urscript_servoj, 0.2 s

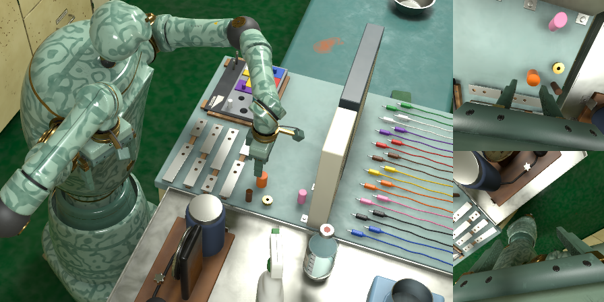R joints 170 67 -98 122 -110 162 -163, 296 -300 267, 0 0 -100, -37 -93 0, 110. L joints 124 6 -102 73 -103 105 -148, 564 -2 69, -1 0 -100, 1 -100 0, 46. Torso joints 192. Base. Camera 829 -1051 1359, -22 62 -75, 93 35 2
servoj([2.9636, 1.1657, -1.7042, 2.1256, -1.9152, 2.8281, -2.8533]) # right
rq_move(0) # right
servoj([2.1656, 0.1029, -1.7724, 1.2664, -1.7904, 1.8400, -2.5916]) # left
rq_move(148) # left
set_torso([0.192])
set_base([0.000, 0.000, 0.0000])

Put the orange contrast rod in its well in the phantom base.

servoj([2.9617, 1.1655, -1.7022, 2.1252, -1.9131, 2.8269, -2.8513]) # right
servoj([2.1526, 0.0718, -1.7754, 1.2191, -1.7945, 1.8278, -2.6009]) # left
